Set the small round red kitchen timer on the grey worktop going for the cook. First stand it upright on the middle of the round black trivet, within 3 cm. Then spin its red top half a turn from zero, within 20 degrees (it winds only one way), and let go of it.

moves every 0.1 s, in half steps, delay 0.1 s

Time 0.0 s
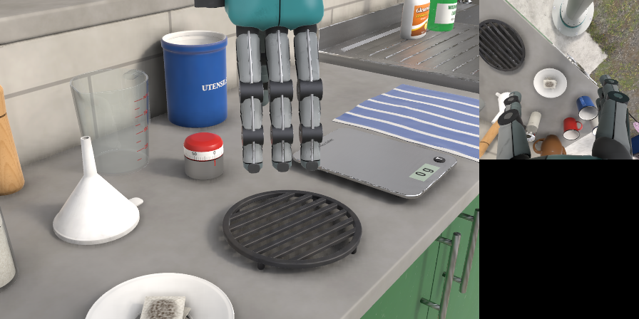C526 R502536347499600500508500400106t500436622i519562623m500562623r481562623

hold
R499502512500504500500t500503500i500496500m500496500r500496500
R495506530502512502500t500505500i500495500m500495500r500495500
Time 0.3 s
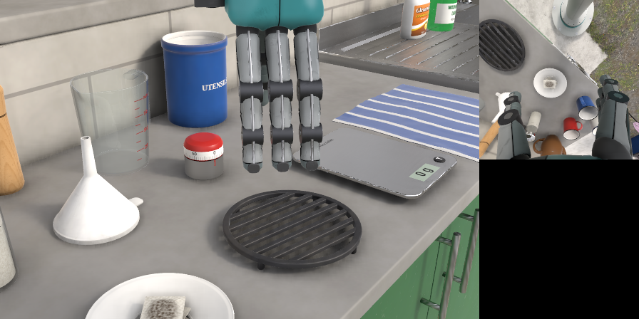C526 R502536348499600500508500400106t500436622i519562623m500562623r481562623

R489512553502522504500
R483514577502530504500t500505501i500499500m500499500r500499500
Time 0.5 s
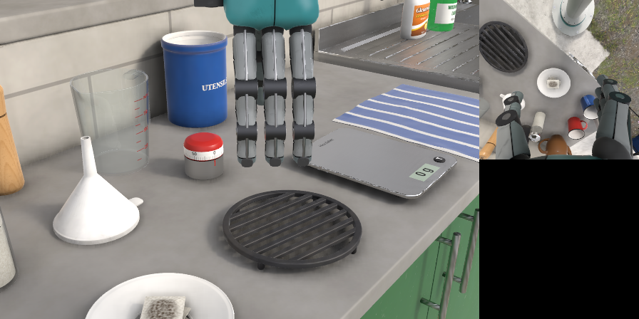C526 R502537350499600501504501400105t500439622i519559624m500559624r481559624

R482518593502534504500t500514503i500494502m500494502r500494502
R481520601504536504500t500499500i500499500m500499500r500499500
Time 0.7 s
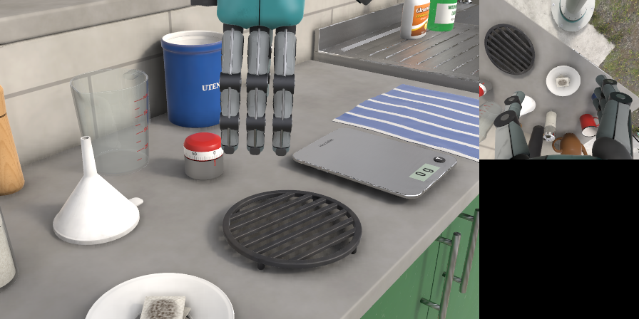C526 R500539360497600501491501400101t500442623i519557624m500557624r481557624

R481520603504534504500t500506502i500496501m500496501r500496501
R479520603502532504500t500495498i500502499m500502499r500502499
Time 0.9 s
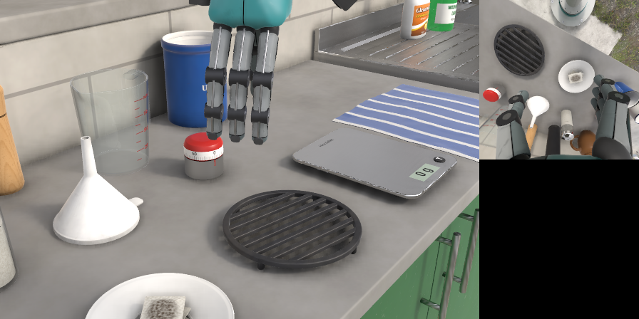C526 R498540368496600503481502402093t500447624i519555624m500555624r481555624

R479520603501532506500t500496498
R479520603504532504500
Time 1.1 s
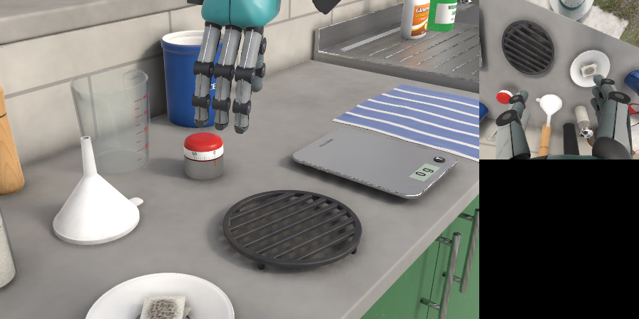C526 R496543382495600504467502406095t500445624i519555624m500555624r481555624

R479518603504530504500
R479520603504528504500
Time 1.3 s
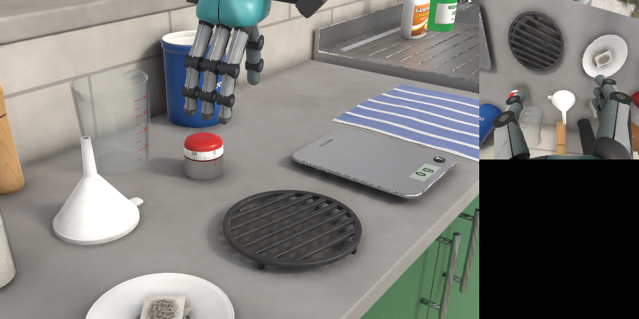C526 R494545393494600505456502410099t500442622i519556624m500556624r481556624

R481522605504526504500
R479524603504526504500
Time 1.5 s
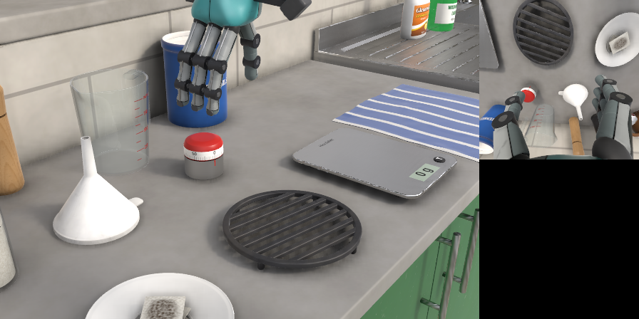C526 R492547404493600507447502415100t500442622i519557624m500557624r481557624

R479528601503526506500
R480536597503524506500
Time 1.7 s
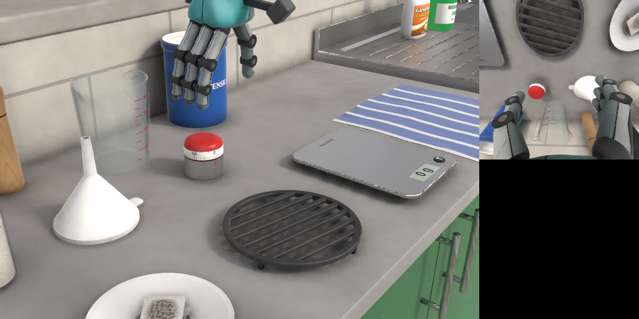C526 R490549412492599508441502419100t500442622i519557624m500557624r481557624

R480548593504522504500
R478556588502522504500
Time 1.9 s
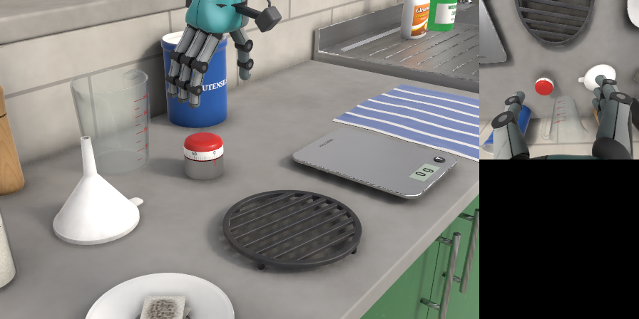C526 R488554425491599510432501426100t500442622i519557624m500557624r481557624

R477562580502520504500
R480566571504516504500
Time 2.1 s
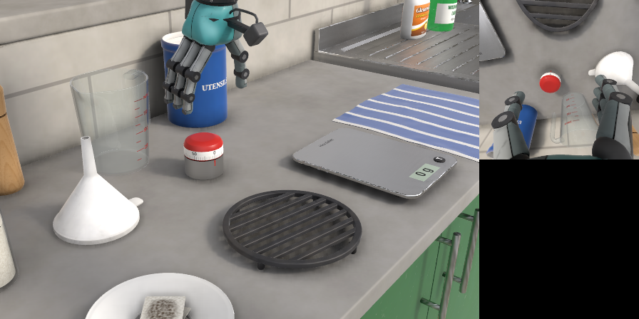C526 R486560435490599511426501432100t500442622i519557624m500557624r481557624

R483558553506512505500
R489544537504508504500
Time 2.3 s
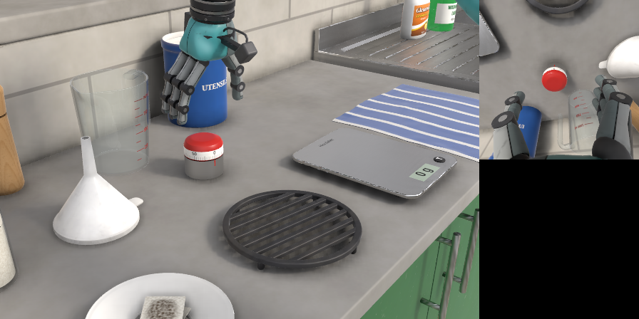C526 R484567442490599513423500436100t500442622i519557624m500557624r481557624

R492526521504504504500
R497512510502502502500
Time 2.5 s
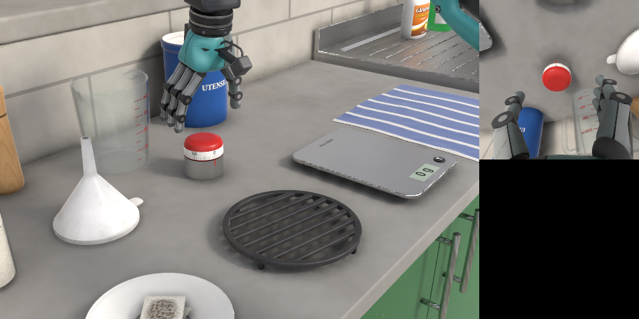C526 R483571445489598514421500438100t500442622i519557624m500557624r481557624

hold
hold
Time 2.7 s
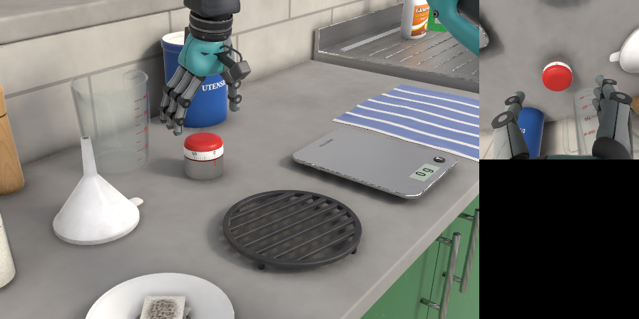C526 R482572446488598515421500439100t500442622i519557624m500557624r481557624

R500502500t500501500
R500514500t500505500i500497500m500497500r500497500
R502528502t500508500i500494500m500494500r500494500
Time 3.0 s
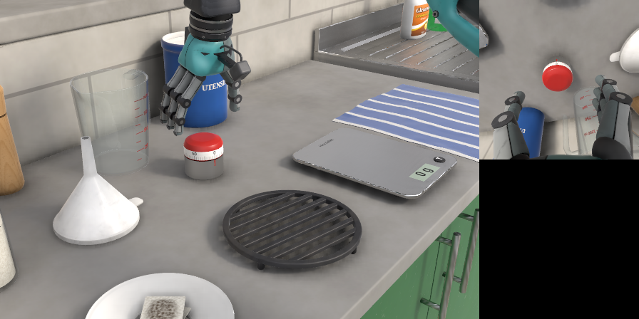C526 R482572446488598515421500439100t500442622i519557624m500557624r481557624

R502546504t500510500i500491500m500491500r500491500
R499560506t500509500i500490500m500490500r500490500
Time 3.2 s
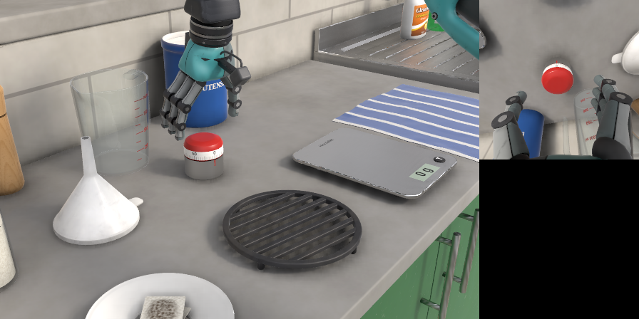C526 R482574446488598515421500439096t500445622i519555624m500555624r481555624

R495562506t500507500i500489500m500489500r500489500
R495550508t500506500i500489500m500489500r500489500
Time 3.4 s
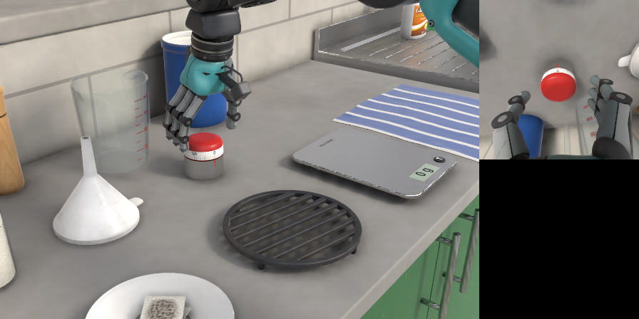C526 R482581446488598515421500438082t500451622i519548624m500548624r481548624

R495538506t500506500i500489500m500489500r500489500
R498526504t500506500i500489500m500489500r500489500
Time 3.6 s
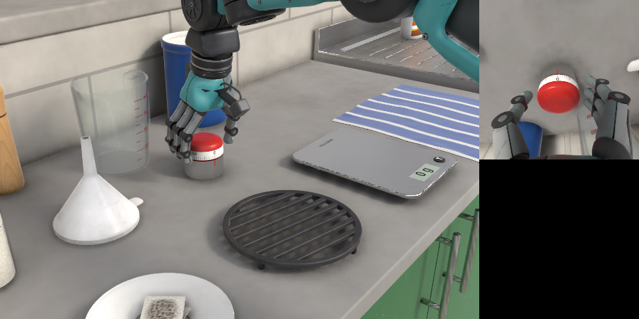C526 R482585447488598515421500438075t500454622i519543624m500543624r481543624

R498514502t500507500i500489500m500489500r500489500
Rt500508500i500489500m500501500r500489500
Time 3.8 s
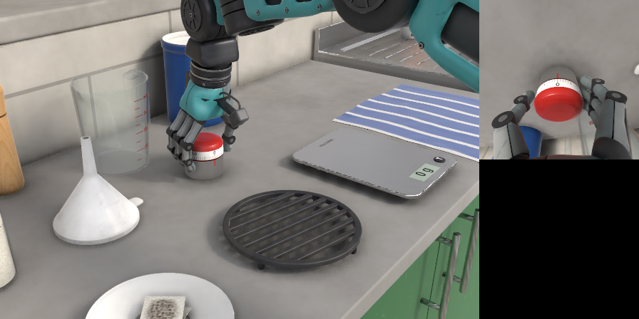C526 R482589447488598515421500438064t500457622i519535624m500535624r481535624

Rt500501500i500495500r500495500
Rt500497499i500495499r500495499
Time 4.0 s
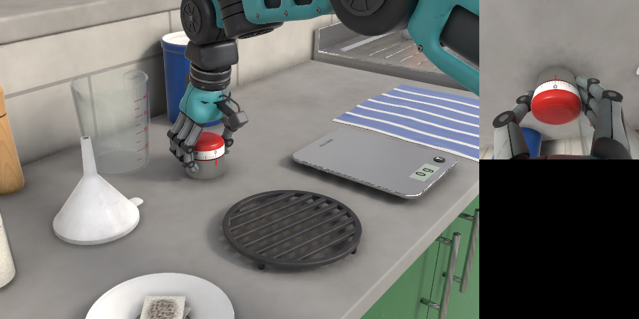C526 R481590448488598515421500438059t500459622i519530624m500533624r481530624

Rt500508499m500494499
Rt500519498i500492498m500488498r500492498
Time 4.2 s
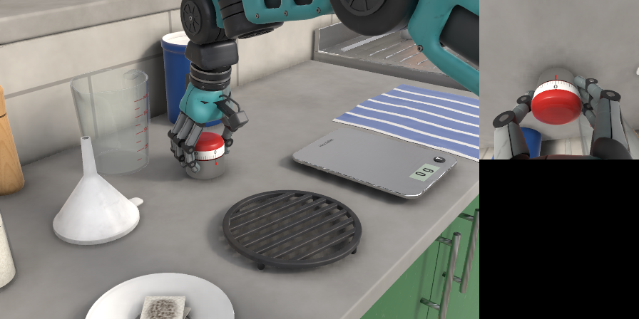C526 R481590448488598515421500438063t500458622i519527624m500536624r481528624

Rt500527496i500490498m500485498r500489498
Ri500489497m500488498r500489497
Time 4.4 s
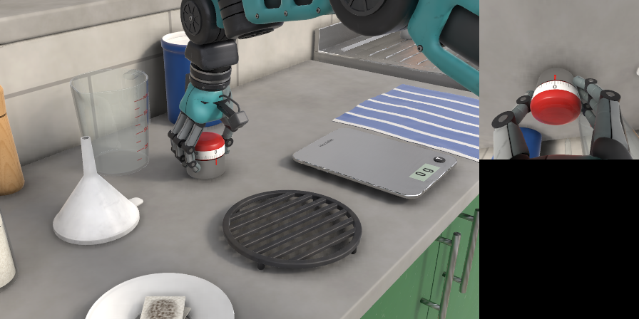C526 R481590448488598515421500438058t500460622i519526623m500532623r481527623

Rt500526495i500487497m500486498r500487497
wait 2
R500480500
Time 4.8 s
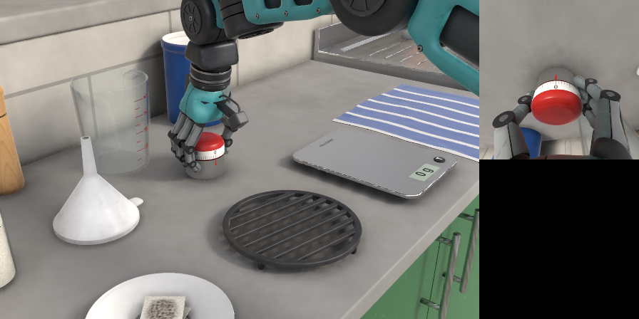C526 R482590448488598515421500438056t500461622i519526623m500532623r481527623

R502458496
R514440479
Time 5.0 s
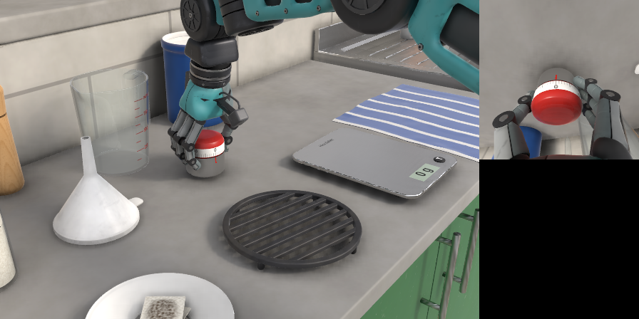C526 R482587447488598515421500438056t500461622i519526623m500532623r481527623

R528438458
R544456436
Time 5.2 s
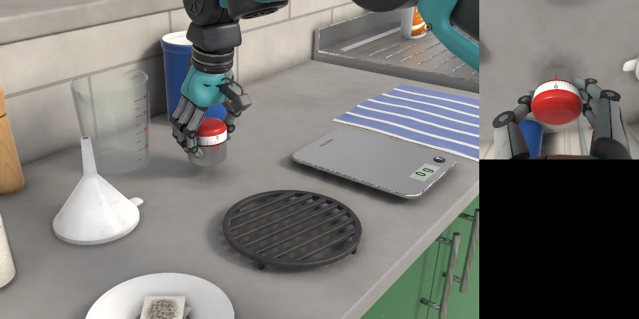C526 R483581445488598515421500438056t500461622i519526623m500532623r481527623

R555482418
R560496409500498500500
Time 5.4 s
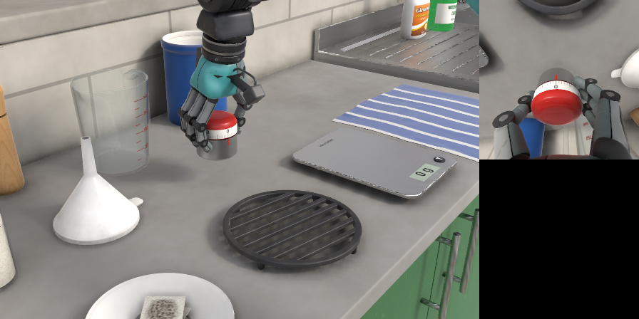C526 R488578437488598515421500438056t500461622i519526623m500532623r481527623

R562498409
R562500409
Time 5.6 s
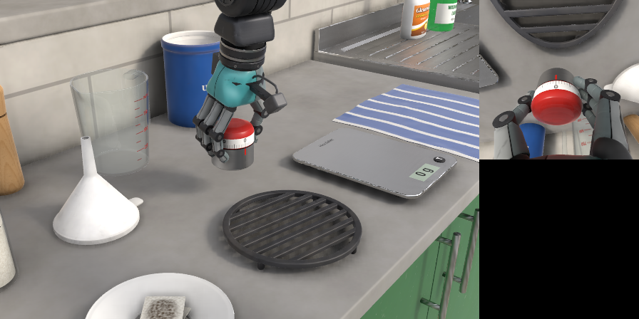C526 R494577428488598516422500438056t500461622i519526623m500532623r481527623

R560500409498498498500
R558508413
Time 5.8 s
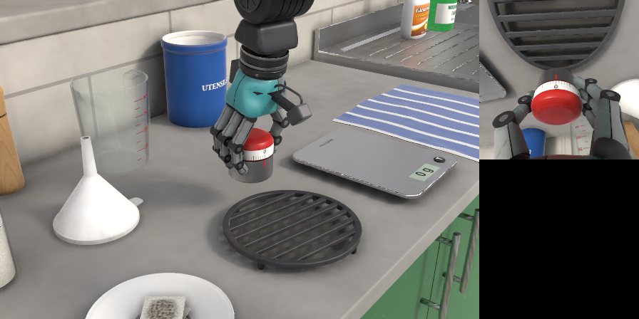C526 R499577421488598516422500438056t500461622i519526623m500532623r481527623

R553516420498498500500
R539528443
